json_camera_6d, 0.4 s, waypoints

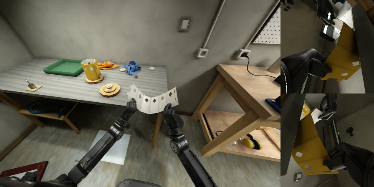R 167 69 527, 30 -84 45, -78 -49 -39, 0, tips 13 37 103, 20 44 105, 5 43 104, -8 35 48, -18 35 43. L -45 41 563, 6 -86 51, -73 31 61, 0, tips 13 -35 104, 20 -41 105, 5 -43 105, -8 -35 47, -18 -35 43. Base. Head 9 42. Camera 1289, 0 -74 -67
{"right": {"position": [0.167, 0.069, 0.527], "rotation": [-0.548, 0.237, 0.803, -0.782, -0.486, -0.390], "gripper": 0.000, "thumb": [0.013, 0.037, 0.103], "index": [0.020, 0.044, 0.105], "middle": [0.005, 0.043, 0.104], "ring": [-0.008, 0.035, 0.048], "little": [-0.018, 0.035, 0.043]}, "left": {"position": [-0.045, 0.041, 0.563], "rotation": [0.683, 0.411, 0.604, -0.728, 0.314, 0.610], "gripper": 0.000, "thumb": [0.013, -0.035, 0.104], "index": [0.020, -0.041, 0.105], "middle": [0.005, -0.043, 0.105], "ring": [-0.008, -0.035, 0.047], "little": [-0.018, -0.035, 0.043]}, "base": [0.000, 0.000, 0.000], "head": [0.156, 0.734]}

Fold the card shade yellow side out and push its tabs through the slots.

{"right": {"position": [0.144, 0.053, 0.519], "rotation": [-0.260, 0.408, 0.875, -0.951, -0.268, -0.157], "gripper": 0.000, "thumb": [0.021, 0.079, 0.066], "index": [0.013, 0.018, 0.088], "middle": [0.003, 0.020, 0.087], "ring": [-0.009, 0.036, 0.047], "little": [-0.018, 0.035, 0.043]}, "left": {"position": [-0.024, 0.030, 0.548], "rotation": [0.392, 0.512, 0.764, -0.904, 0.062, 0.423], "gripper": 0.000, "thumb": [0.022, -0.078, 0.066], "index": [0.010, -0.014, 0.087], "middle": [0.003, -0.020, 0.086], "ring": [-0.009, -0.035, 0.047], "little": [-0.018, -0.034, 0.044]}, "base": [0.000, 0.000, 0.000], "head": [0.155, 0.734]}
